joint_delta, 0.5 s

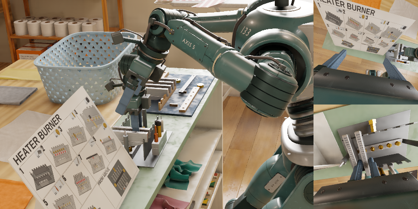R joints 88 5 -98 82 89 -82 81, 445 51 87, 0 0 -100, -7 -100 0, 21. L joints 0 101 27 128 98 -81 39, 386 336 313, 47 -3 -88, -7 -100 -1, 110. Torso joints 375. Base. Camera 88 1441 792, 19 -90 -40, -98 -18 -5

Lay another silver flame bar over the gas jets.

R534547530547525463501496 L499502501500501501501500
